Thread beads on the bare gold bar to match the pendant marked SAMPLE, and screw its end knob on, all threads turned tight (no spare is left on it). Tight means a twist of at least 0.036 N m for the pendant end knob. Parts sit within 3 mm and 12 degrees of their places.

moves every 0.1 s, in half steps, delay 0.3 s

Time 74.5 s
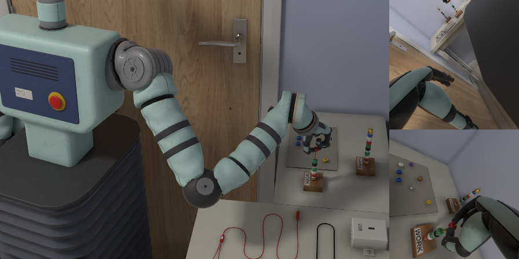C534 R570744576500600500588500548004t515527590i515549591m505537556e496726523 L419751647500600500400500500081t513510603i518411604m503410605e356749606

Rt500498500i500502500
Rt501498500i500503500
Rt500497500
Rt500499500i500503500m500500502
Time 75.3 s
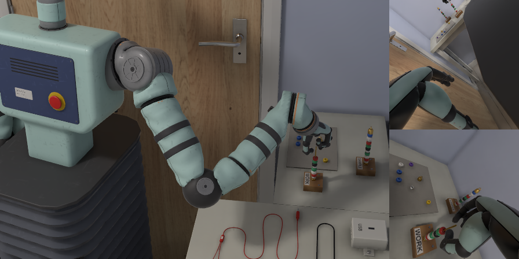C534 R570744576500600500588500548009t515523590i515554591m505537558e496726523 L419751647500600500400500500081t513510603i518411604m503410605e356749606

R501478546500504500500e532498523
R504498570500508500500m500500501e534512543
R505516583500508500500e534518554
R505532588500508500500
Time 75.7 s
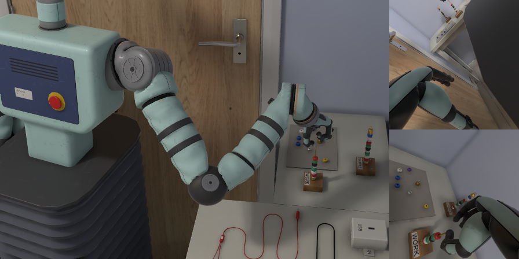C534 R570738580500600500588500547010t514523590i514555592m505536561e501723524 L419751647500600500400500500081t513510603i518411604m503410605e356748606

R503544584502508499500
R502556575502508499500
R503564568502508499500
R501560557501508497500
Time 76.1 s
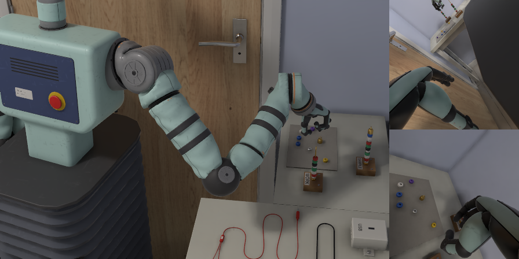C534 R572744597500600500591501542010t514523590i514555592m505536562e506727533 L419751647500600500400500500081t513510603i518411604m503410605e356748606

R498550540499508498500
R497532523500506500500
R498512508
hold
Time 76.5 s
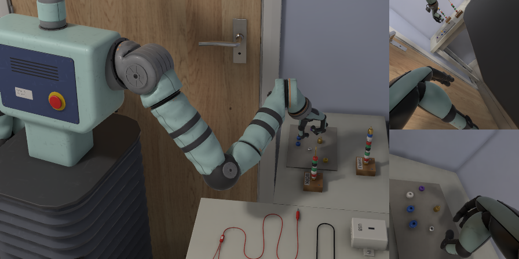C534 R573758611500600500593500536010t514523590i514555592m505536562e507733546 L419751647500600500400500500081t513510603i518411604m503410605e356748606

hold
hold
R497522499
R497544499
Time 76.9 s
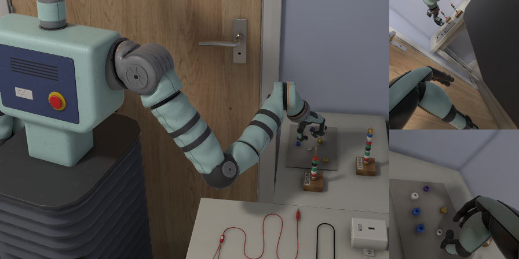C534 R573761613500600500594500534010t514523590i514555592m505536562e506735549 L419751647500600500400500500081t513510603i518411604m503410605e356748606

R496540498
R498528497
R499518498
R497508499
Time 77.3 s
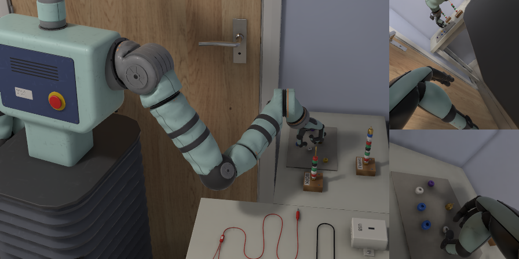C534 R573767613500600500594500534010t514523590i514555592m505536562e505735549 L419751647500600500400500500081t513510603i518411604m503410605e356748606

hold
R497500499
Rt500503500i500498501
Rt500505500i500496501
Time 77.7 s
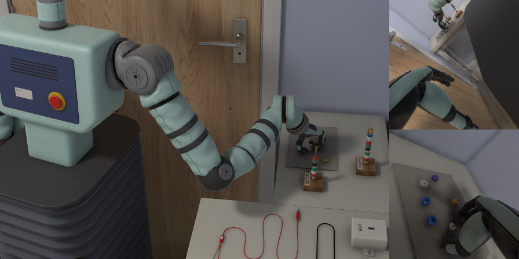C534 R573771613500600500594500534010t514523590i515555591m505536562e504736548 L419751647500600500400500500081t513510603i518411604m503410605e356748606

hold
Ri500496500
Ri500496500
Rt500501500i500496501
Rt500497500i500500501
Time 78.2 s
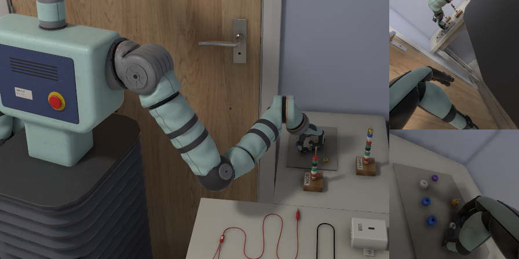C534 R573771613500600500594500534004t514527590i515552591m505536562e504736548 L419751647500600500400500500081t513510603i518411604m503410605e356748606

Rt500500499i500499499m500500499
Rt501504498i501496498m500500497
Rt501506497i501495497
Rt501505498m500500497
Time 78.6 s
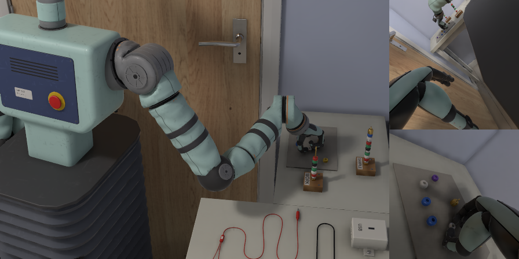C534 R573771613500600500594500534004t514527590i515550591m505536562e504736548 L419751647500600500400500500081t513510603i518411604m503410605e356748606

Rt501505498i501495498m500500497
Ri501495499
Rm500500497
hold
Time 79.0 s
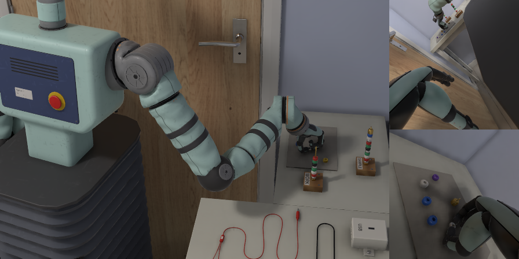C534 R573771613500600500594500534001t515529589i516548590m505537558e504736548 L419751647500600500400500500081t513510603i518411604m503410605e356748606

R497496499
R497484499t500506498i500494498m500500498
R496468498
R497448495
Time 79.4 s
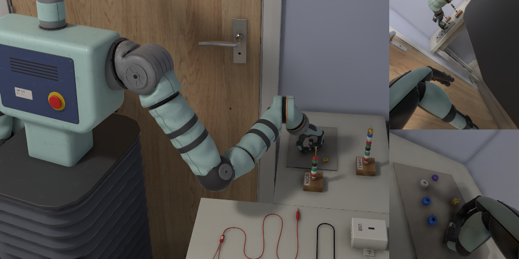C534 R573771613500600500594500534001t515529589i516548590m505537555e504736548 L419751647500600500400500500081t513510603i518411604m503410605e356748606

R496432486t501507498i501493497m500501499
R496418474
R496412461
R495414447
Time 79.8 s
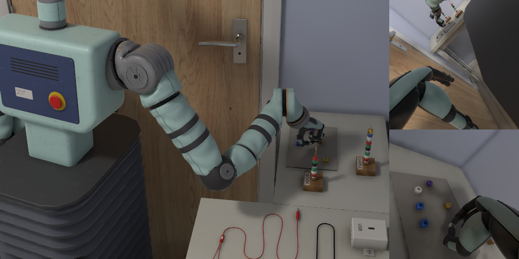C534 R573763612500600500594500534001t514529590i515548591m505537554e504735548 L419751647500600500400500500081t513510603i518411604m503410605e356748606

R494424434
R494436422
R493448416
R492464412
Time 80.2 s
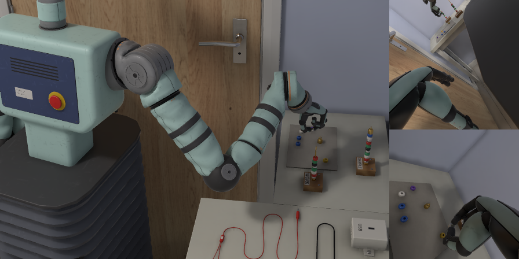C534 R572744600500600500594500534001t514529590i515548592m505538553e507730540 L419751647500600500400500500081t513510603i518411604m503410605e356748606

R492480415
R493492432
R496500454
R497500476
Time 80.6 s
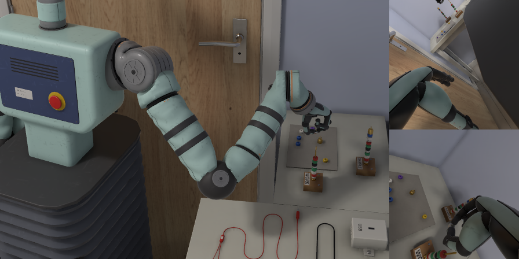C534 R571736584500600500594500534001t514529590i515548592m505538553e504726530 L419751647500600500400500500081t513510603i518411604m503410605e356748606

hold
hold
hold
hold
